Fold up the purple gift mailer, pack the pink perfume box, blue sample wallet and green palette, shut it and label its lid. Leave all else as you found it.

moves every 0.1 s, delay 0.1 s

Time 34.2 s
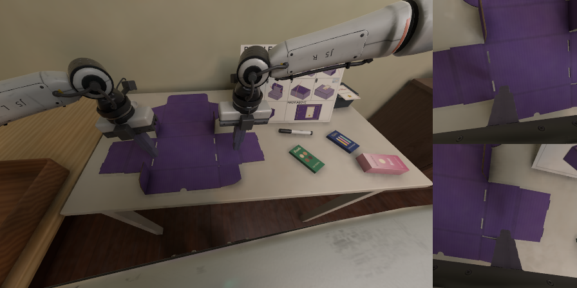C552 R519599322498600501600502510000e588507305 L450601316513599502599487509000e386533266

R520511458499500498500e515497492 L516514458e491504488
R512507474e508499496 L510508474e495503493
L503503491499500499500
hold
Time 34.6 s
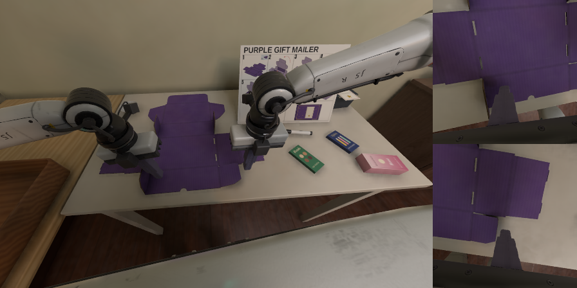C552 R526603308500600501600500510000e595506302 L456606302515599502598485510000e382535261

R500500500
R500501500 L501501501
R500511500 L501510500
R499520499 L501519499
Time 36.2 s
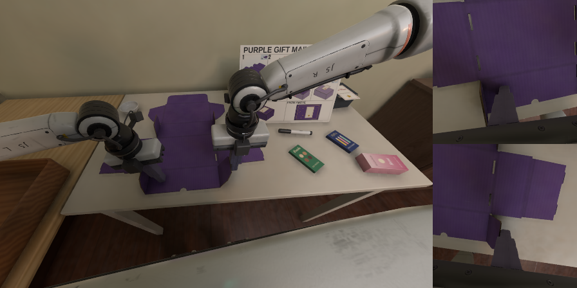C552 R513601307500600500600500510000e583505306 L456612302515599502598485510000e382538262

R468497498499499506500
R468503497499500508500
R469510498499500508500e487507506
R471515498499500508500e487509506
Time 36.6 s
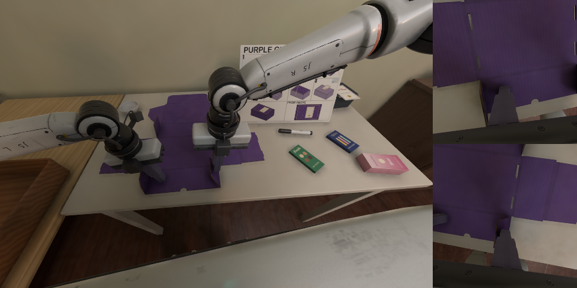C552 R501600306493600500599507510000e576506309 L456612302515599502598485510000e382538262

R477520499499500507500
R484522499499500507500
R491518500500500505500
R496513501500500503500
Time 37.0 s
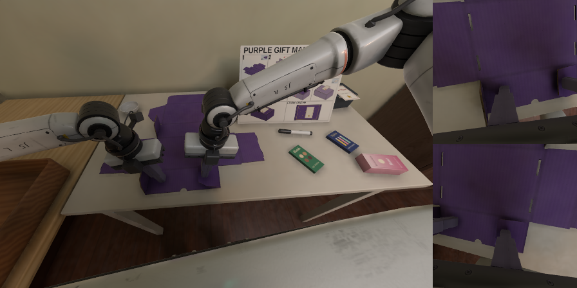C552 R491609305482598498598518510000e571512311 L456612302515599502598485510000e382538262

R498508501
hold
hold
R505490501500500497500
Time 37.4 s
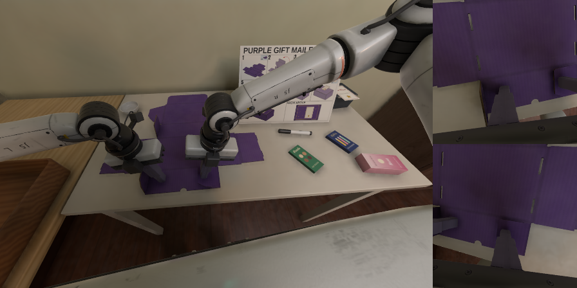C552 R490611305480598499598520510000e571513312 L456613302515599502598485510000e382539262

R513473502500500493500 L501508501
R522464503501500491500 L506497508500500497500
R529465504501501491540 L513485517501500494500
R529468507500505494540e520479487 L524480526502500489500
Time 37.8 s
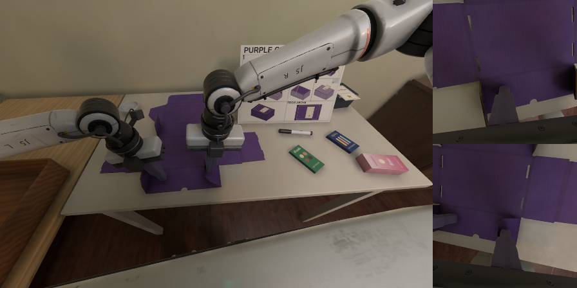C552 R498599305490600500599510510000e574507309 L458611304518598501598482510000e382538262

R524474508499511498540e521484488 L533483531502500486500
R512486505499522499540e510488492 L536487534501500485500
R503497501499533498540e496489496 L535488535502500484500
R498502498499538498540 L534487534502500484500
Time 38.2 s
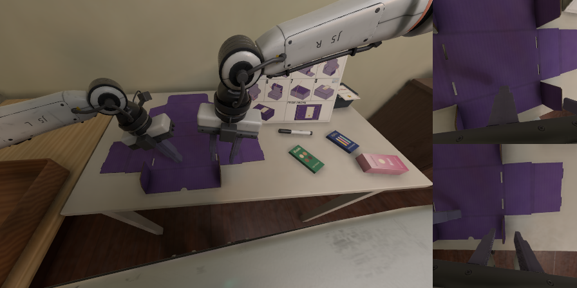C552 R505590307494600501599506484053e581499304 L472603317538593503592462509000e387540267

R497501498499539498528 L535487534502500484500
R498502498499539498500e488489497 L536487534502500485500
R498502497499538499500 L533488531502499486500
R498502497499538499500 L520492519502499491500
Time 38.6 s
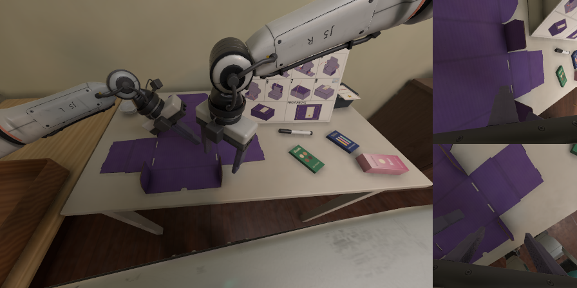C552 R504590306497600502573503431091e576495303 L487598332558581505581442508000e395545274

R498501497499539499500e488488495
R498501497499539499500
R498501498499536499500
R499501499499522499500
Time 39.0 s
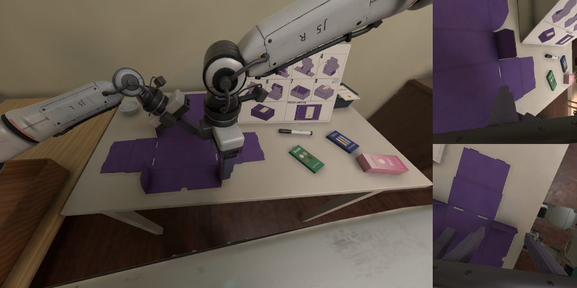C552 R504591305500600501523501403091e572490301 L491596335562578506578437508000e398547276

R499500500500507500500 L500501500
R500501500
hold
hold
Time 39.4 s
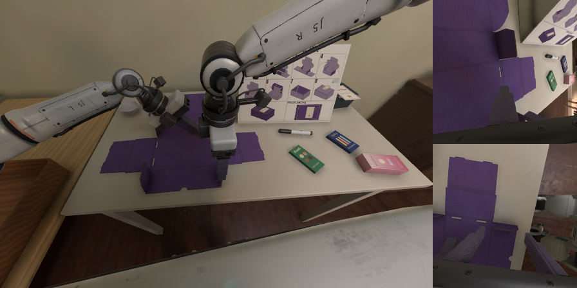C552 R503591305500600500510500400091e570489301 L490596335562578506578437508000e398547276

hold
R502518500 L511521502
R503536501e489512509 L521541505e517517508
R502537502 L515540504e514516505
R500526502 L504526502e505510500
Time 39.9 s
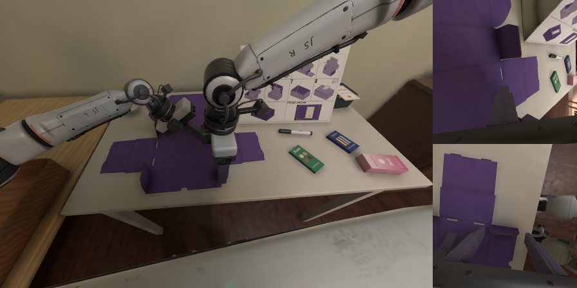C552 R504597305500600500510500401091e568492303 L494603336562578506578437508000e402551278

R499513503 L500516500
R500503507500501500500 L500512500500500500500
R499493511 L499513499
R499486514
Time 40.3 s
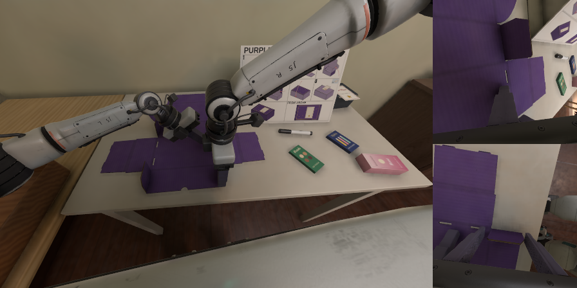C552 R504606307500600500510500400091e565495305 L497611337563577507577436507000e403554278

R498482520
R497482526
R497483533
R497486538
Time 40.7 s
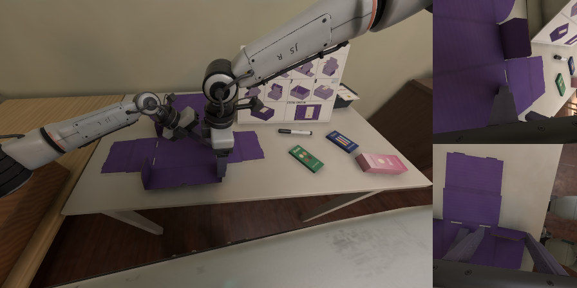C552 R503599313500600499510498400094e568495305 L496611338564577508576436507000e403554278

R496492541
R496499542
R497507541
R498513536 L498509496
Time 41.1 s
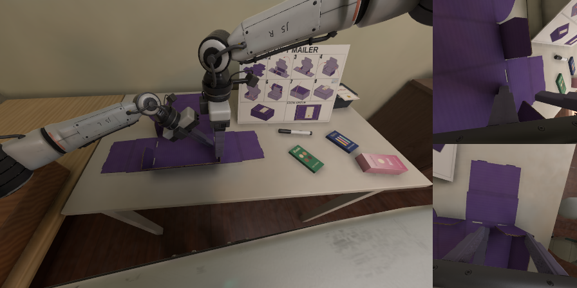C552 R502592328501600497510497401093e568498307 L496611338564577508576436507000e403554278

R499513522 L487492494
L475472491
R501509505 L472449487502498501500
L478444478505496501500
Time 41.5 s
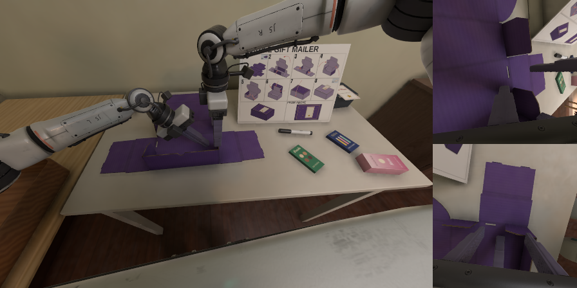C552 R501593336500600496509496401093e565502308 L491605336563577507577437508000e399551275

L494455468507494501500
L509472462508494501500
L517493468
L518510479501499500500
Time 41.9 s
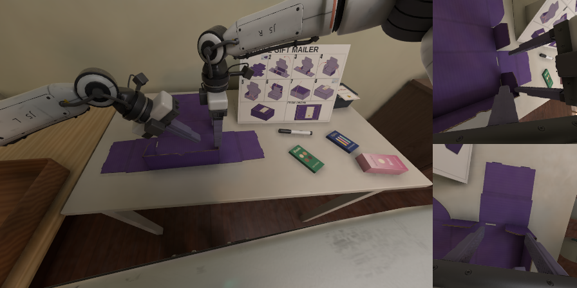C552 R501593336500600497509497401093e565502309 L488586323560577521578437507000e386541266

L511522492
R501507507e498496498 L503526500
R499500518 L499518502
R498492532 L499516502
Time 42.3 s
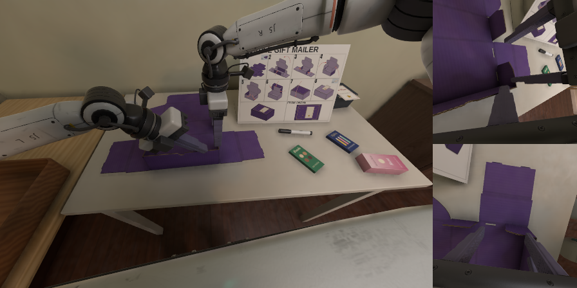C552 R501593336500600497509497401093e565502309 L493591317561576523577437507000e386543266

R497492539
R495496542
R495504541 L499515502498500502500
R496509536
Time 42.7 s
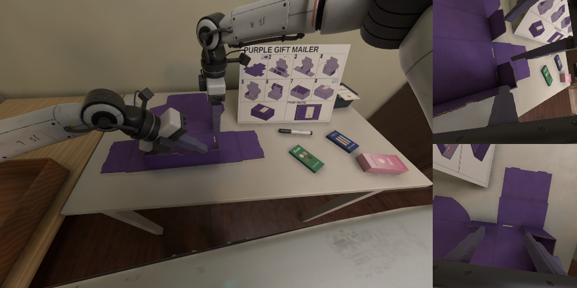C552 R500590352500600500509500400091e559506310 L492591317561575523576436506000e386544266

R497517526
R498525517
R499532510
R500533505
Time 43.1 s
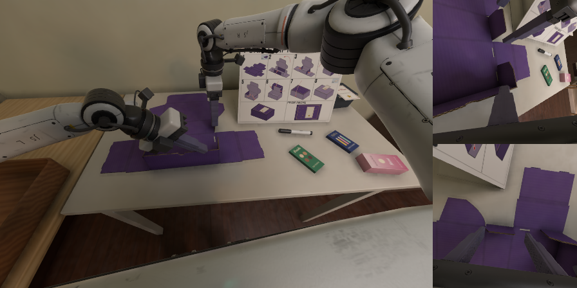C552 R498597363500600500509500400091e551515312 L492591317562575522576436507000e386544266

R500522502
hold
hold
hold
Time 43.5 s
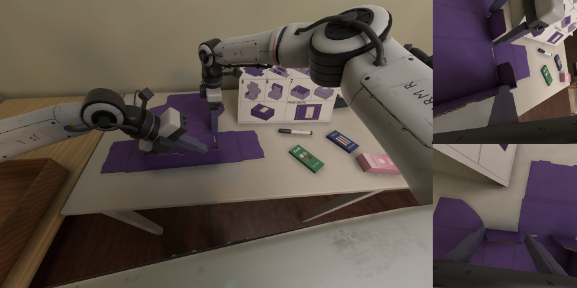C552 R498606364500600500509500400091e550520313 L492591317562575522576436507000e386544266

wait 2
R500503502
hold
R500502502
hold
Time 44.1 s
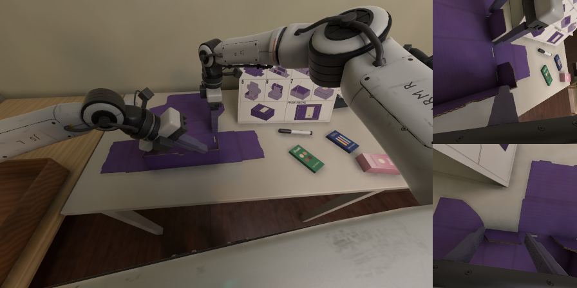C552 R498606364500600501509500400091e550520313 L492591317562575522576436506000e386544266

hold
R500501498500499500500
R500499495500498500500
R501492492e507486498
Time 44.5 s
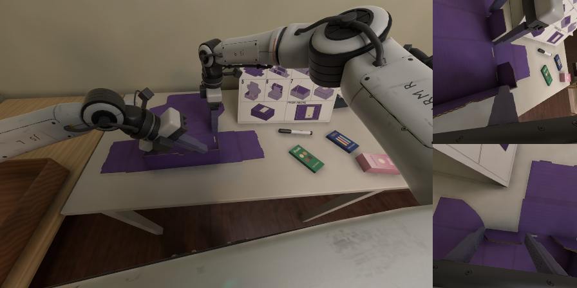C552 R498606364500600501510501401092e551520313 L492591317562575522576436506000e386544265

R501487486
R502485479496500500500
R503485472493500499500
R504487465490499498500
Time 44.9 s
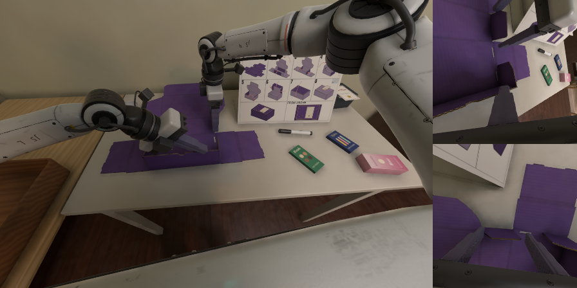C552 R499600360500600502511502401094e555513312 L493592317562575522576436507000e386544265

R504490460488499498507
R505497457489500499500
R505505459493500499500
R505513465499499499500e513489495
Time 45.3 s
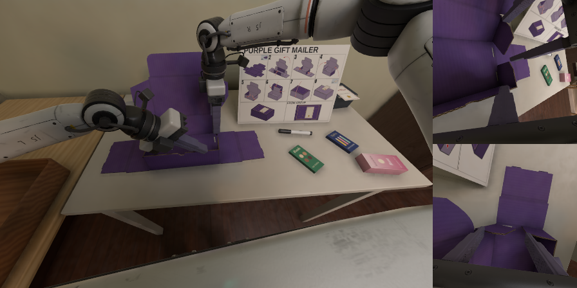C552 R500592347500600496511496401093e561506311 L492592317562575522576436506000e386544266

R504517475504499500490e510487494
R502516486502500500500
R501513495
hold
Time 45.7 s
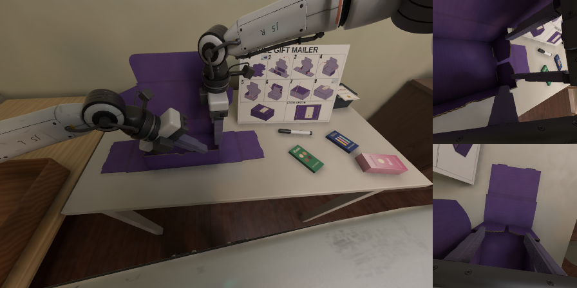C552 R501593338500600503511503401090e565500308 L492592317562575522576436506000e386544266

R500512499499500500481
R500512500
hold
hold
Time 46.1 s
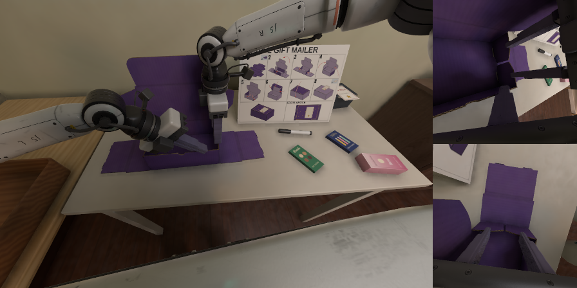C552 R501593336501600501512501401066e565500308 L492592318562575523576436506000e386544266

hold
L495496502
L488479503
L470477505e484484484
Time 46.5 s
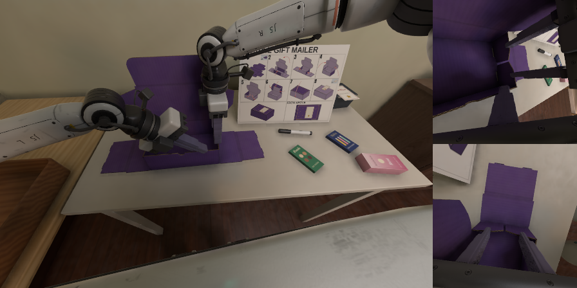C552 R501593336501600500512500401066e564500308 L492590317561576522577436507000e385543266

R500511503501500500513 L455484505
R500510504 L448492506
R500508505 L446495506
L446497507
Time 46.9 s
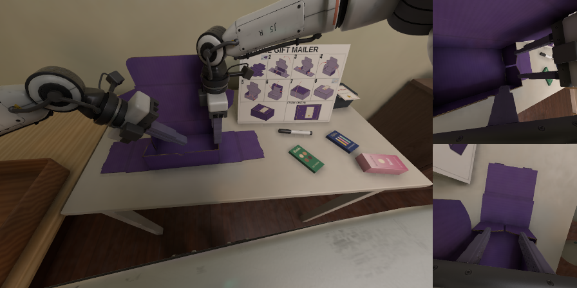C552 R501593336501600500512500401065e565500308 L475583319560577522578437507000e377539256

L446498506499500501500
L446503506498500505500
L446507506497501508500
L446512505496501511500e497492494
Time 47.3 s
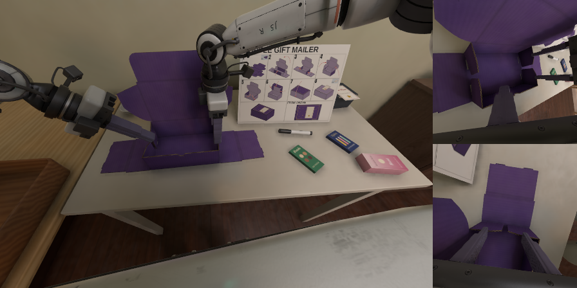C552 R501593337501600502512502401078e565500307 L453581321559578521578438508000e372539244

L445517504495500515500
L445522504494500519500
R501511501498500500500 L445525504493501520500
L445525505493501521500
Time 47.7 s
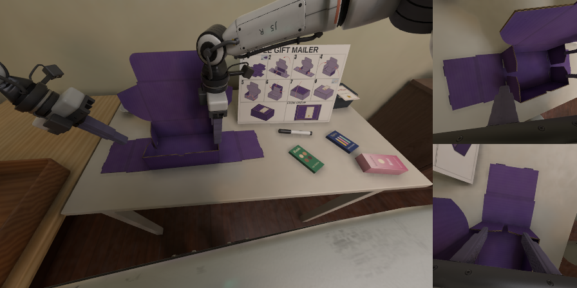C552 R501593337500600502512502401078e565500308 L426588322541590514590458511000e371536243

L445525504493501522500
L444524504493501522500
L448522504494501520500
L468514503496500512500
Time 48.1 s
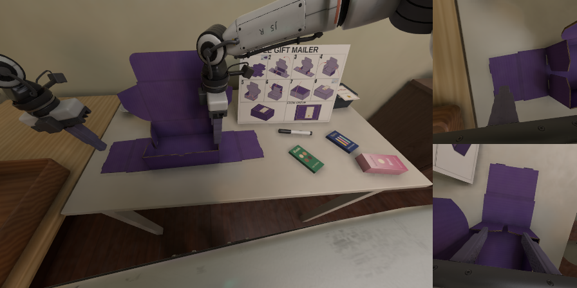C552 R501593337500600502512502401078e565500308 L402598323511599504599489512000e374536249

L489506502
hold
L501501502500500501500
hold
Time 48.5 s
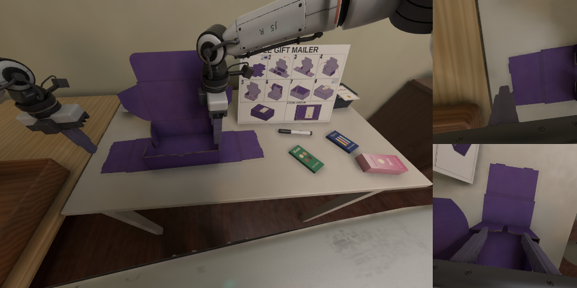C552 R501593337500600502512502401078e565500308 L393602323501600500599499512000e375536251

L501504502e500498500
L501518502e501502502
L501531503
L501530503
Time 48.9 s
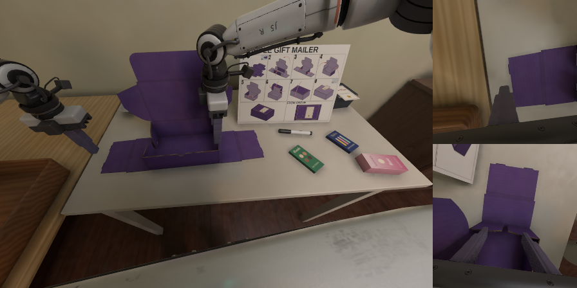C552 R501593337500600502512502401078e565500308 L394605324500600500599500512000e375536252

L501520502
L502510501
L503504501
L506503502
